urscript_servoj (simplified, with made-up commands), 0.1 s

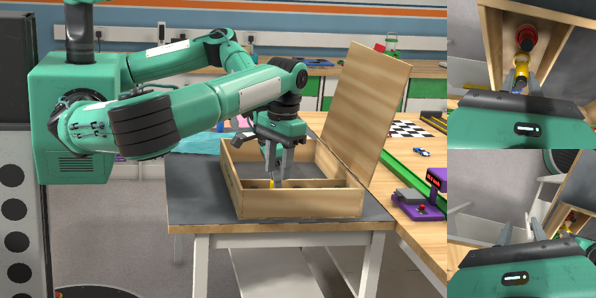R joints 132 66 -117 111 -71 94 -164, 505 -376 205, 1 1 -100, -44 90 0, 42. L joints 108 -4 -108 84 -82 71 -95, 566 -150 76, 21 -1 -98, 3 100 0, 29. Torso joints 465. Base. Camera 211 -1446 628, 15 93 -33, 99 -14 5
right: servoj([2.2970, 1.1441, -2.0483, 1.9311, -1.2421, 1.6437, -2.8692])
right: rq_move(158)
left: servoj([1.8838, -0.0656, -1.8903, 1.4720, -1.4397, 1.2472, -1.6644])
left: rq_move(188)
set_torso([0.465])
set_base([0.000, 0.000, 0.0000])

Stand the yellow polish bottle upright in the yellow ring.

left: servoj([1.8749, -0.0684, -1.8965, 1.4707, -1.4469, 1.2402, -1.6610])
left: rq_move(195)
set_base([0.000, 0.000, -0.0001])
